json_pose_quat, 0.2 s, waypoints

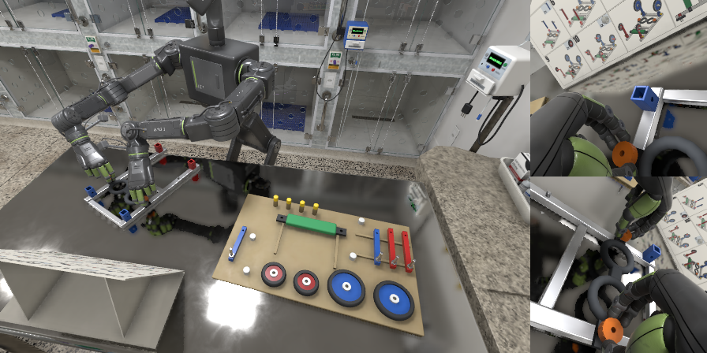R 574 -101 47, 1 5 -100, 21 98 5, 21, tips 15 30 123, 24 66 125, 6 65 124, -10 40 62, -21 40 56. L 574 90 45, 3 3 -100, -72 -70 -4, 20, tips 16 -30 124, 24 -65 125, 6 -65 124, -10 -40 62, -21 -40 56. Base. Camera 870 755 725, -61 -39 -69, -54 84 1
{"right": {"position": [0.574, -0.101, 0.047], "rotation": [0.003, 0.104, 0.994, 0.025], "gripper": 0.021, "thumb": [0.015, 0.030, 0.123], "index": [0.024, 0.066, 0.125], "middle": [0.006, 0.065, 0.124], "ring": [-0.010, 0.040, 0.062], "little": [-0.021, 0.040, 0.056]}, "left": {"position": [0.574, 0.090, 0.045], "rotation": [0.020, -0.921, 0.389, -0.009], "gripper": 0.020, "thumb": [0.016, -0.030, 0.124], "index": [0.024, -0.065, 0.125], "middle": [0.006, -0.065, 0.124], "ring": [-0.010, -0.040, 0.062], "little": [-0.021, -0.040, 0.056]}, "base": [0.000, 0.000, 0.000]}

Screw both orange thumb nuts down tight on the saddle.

{"right": {"position": [0.575, -0.102, 0.048], "rotation": [0.002, 0.114, 0.993, 0.025], "gripper": 0.006, "thumb": [0.016, 0.039, 0.121], "index": [0.023, 0.058, 0.123], "middle": [0.006, 0.061, 0.123], "ring": [-0.010, 0.040, 0.060], "little": [-0.021, 0.040, 0.054]}, "left": {"rotation": [0.020, -0.917, 0.399, -0.008], "gripper": 0.005, "thumb": [0.016, -0.044, 0.120], "index": [0.023, -0.058, 0.123], "middle": [0.006, -0.059, 0.122], "ring": [-0.010, -0.040, 0.059], "little": [-0.021, -0.040, 0.055]}}
